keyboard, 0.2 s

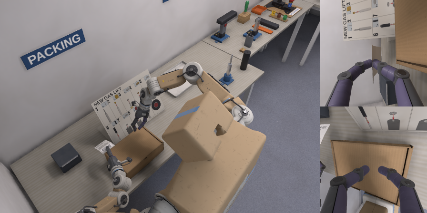R -168 1126 851, -32 91 -25, 65 40 65, 16, tips 0 -16 146, 0 17 147. L -311 1118 708, -42 20 88, 15 98 -15, 0, tips 0 4 145, 0 -8 146. Base. Camera 1276, -3 74 67, 100 4 0

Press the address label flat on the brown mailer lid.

L> d43 r4 w9
